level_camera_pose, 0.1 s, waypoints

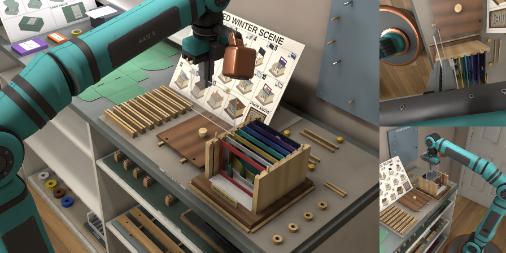R 35 588 1004, -1 100 1, 76 0 66, 2. Base. Camera 875, 0 58 81, 100 1 0
R509647501499600501576500566002 B500500500

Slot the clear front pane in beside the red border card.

R518644483501600499576500565000 B501499500
